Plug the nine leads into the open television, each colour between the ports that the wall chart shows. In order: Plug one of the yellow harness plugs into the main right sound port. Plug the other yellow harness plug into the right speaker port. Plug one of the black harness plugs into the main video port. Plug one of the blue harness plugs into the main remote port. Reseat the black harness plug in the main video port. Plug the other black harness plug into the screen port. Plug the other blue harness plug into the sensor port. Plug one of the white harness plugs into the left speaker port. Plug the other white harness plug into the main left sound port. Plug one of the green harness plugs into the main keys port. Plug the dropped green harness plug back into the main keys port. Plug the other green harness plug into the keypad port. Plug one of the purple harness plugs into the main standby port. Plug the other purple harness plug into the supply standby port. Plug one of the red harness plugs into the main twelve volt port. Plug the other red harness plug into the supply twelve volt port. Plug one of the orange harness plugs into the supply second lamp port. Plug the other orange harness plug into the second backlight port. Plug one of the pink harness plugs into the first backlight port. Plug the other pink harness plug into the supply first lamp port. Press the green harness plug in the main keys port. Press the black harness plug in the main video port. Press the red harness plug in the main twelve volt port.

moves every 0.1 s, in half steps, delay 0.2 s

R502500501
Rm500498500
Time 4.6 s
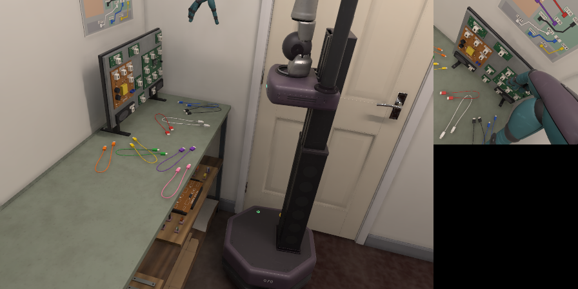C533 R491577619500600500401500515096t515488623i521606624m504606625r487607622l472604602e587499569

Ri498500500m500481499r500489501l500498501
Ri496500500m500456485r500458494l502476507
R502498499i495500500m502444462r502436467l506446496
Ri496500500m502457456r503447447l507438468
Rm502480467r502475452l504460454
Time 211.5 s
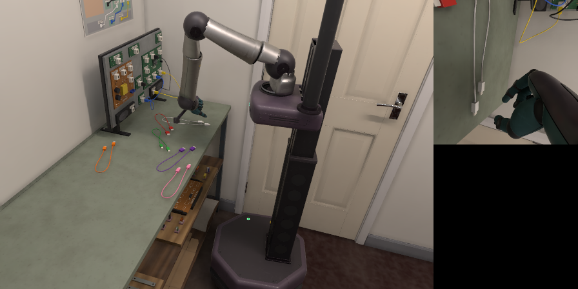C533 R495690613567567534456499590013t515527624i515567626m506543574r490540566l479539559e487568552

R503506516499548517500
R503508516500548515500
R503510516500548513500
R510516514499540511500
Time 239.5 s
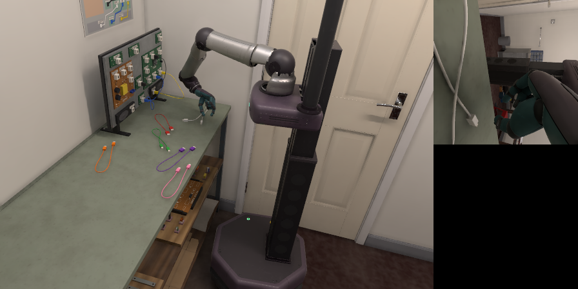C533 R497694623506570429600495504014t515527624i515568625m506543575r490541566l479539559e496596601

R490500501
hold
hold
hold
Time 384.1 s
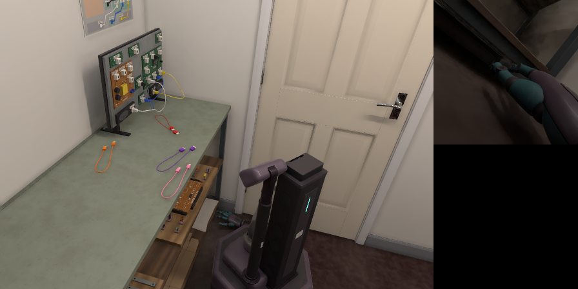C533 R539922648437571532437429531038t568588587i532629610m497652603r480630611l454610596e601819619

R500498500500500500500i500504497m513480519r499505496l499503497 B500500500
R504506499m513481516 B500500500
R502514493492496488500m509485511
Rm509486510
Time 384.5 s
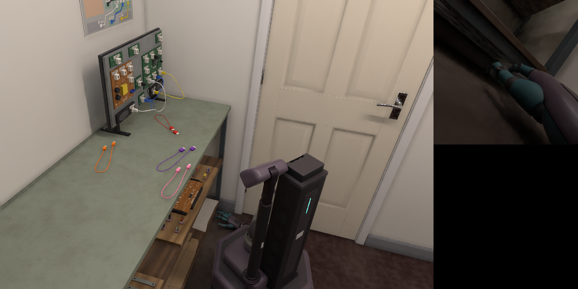C533 R537921649433564536443423530036t569588587i532632608m501645611r479633609l453612594e602824618

Rm499504498
R500502500500500500500m496510494 B500500500
Rm496510493
hold
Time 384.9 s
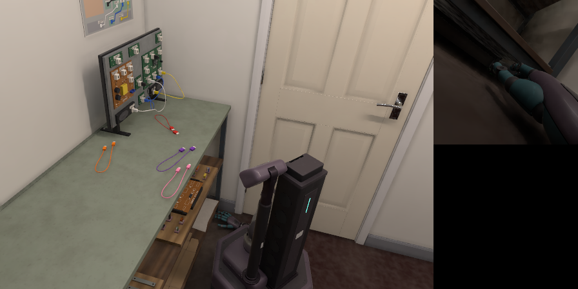C533 R537923648434568533440426531033t569588587i532633607m508638617r479635608l453613593e601823619

Ri500496503m499497501r500497502l501497503
R502498499i500499500m499500500r500499500l501498502
R510492497t498501499i500498502m500497502r500498502l501497503
R515492494498498499500t496503499i499496503m500494505r501495504l501496503
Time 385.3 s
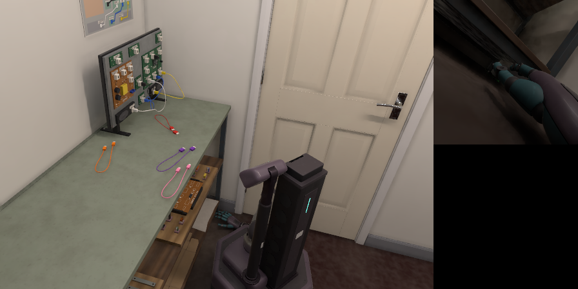C533 R537922648433566535441425530032t569588587i532630609m505640615r479633609l454611595e601823619

R519492488496498495500t501500500i500498502m500497502r500497502l500499501
R519498486496496493500
R518502484495496491500r500501499
R520506484495496491500
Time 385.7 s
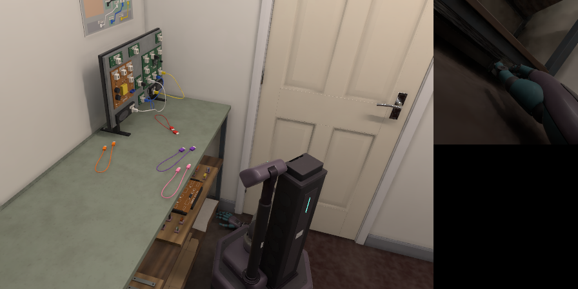C533 R540922647434568533439427531029t568588586i532629611m505637617r479629611l454609597e602820619

R518506484495496491500
R514504490
R508502493499498496500
hold
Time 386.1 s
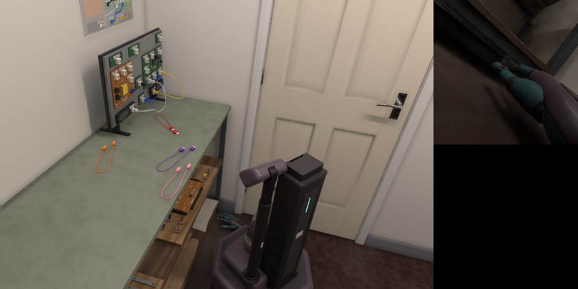C533 R543922644437572530435430531030t569588587i532629610m505638616r479630611l454609596e602818619

hold
R500500500
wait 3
R498500501
R498502501
hold
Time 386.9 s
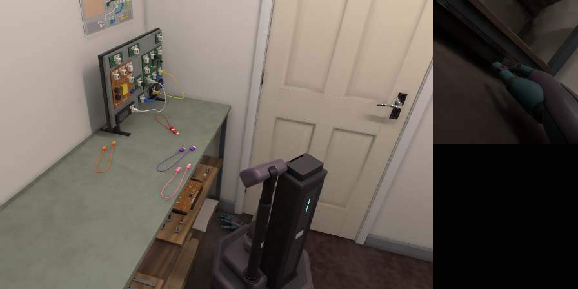C533 R543923644437572529435431531030t569588587i532629610m505638616r479630611l454609596e602818619

hold
hold
R491500505499500498500
R481502508499498496500
R472504512
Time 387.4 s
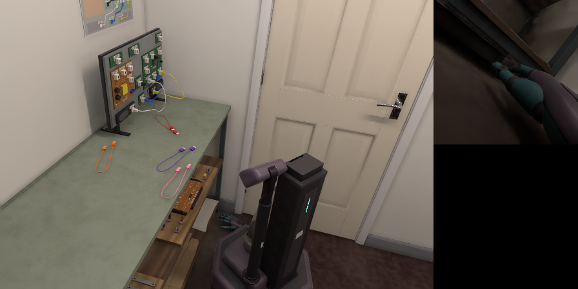C533 R543923644437572529435431531030t569588587i532629610m505638616r479630611l454609596e602818619

R472504512501498496500
R480504510501500496500
hold
hold
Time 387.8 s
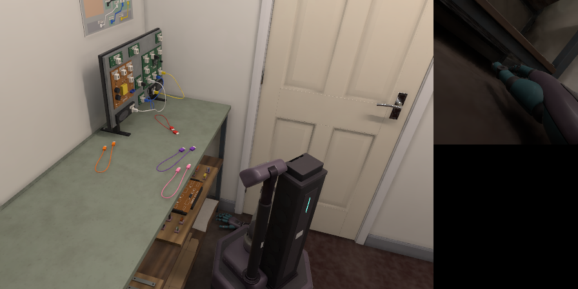C533 R539924646439574528433433531030t569588587i532629610m505638616r479630611l454609596e599818620

hold
hold
R489498505
R481498508
R481498508501500502500
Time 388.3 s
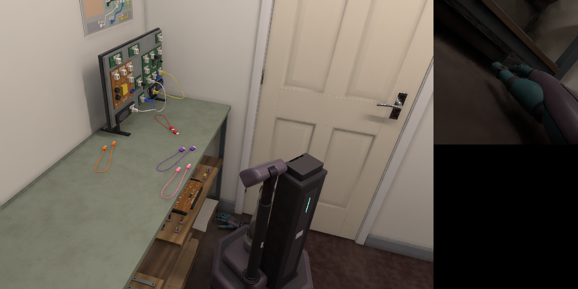C533 R538924646440574529432433531030t569588587i532629610m505638616r479630611l454609596e598818620

hold
hold
hold
hold
